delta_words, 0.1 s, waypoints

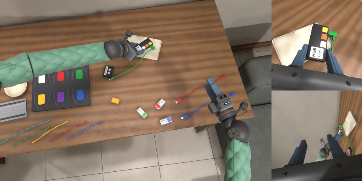R 281 821 319, -39 4 92, 11 99 0, 50. L 8 1004 585, 59 68 43, 59 0 -80, 43. Camera 1107, -1 94 33, 100 1 0

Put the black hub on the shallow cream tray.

R right 1 up 1 tipaway 0 L left 10 down 34 away 31 tipright 1 close 10
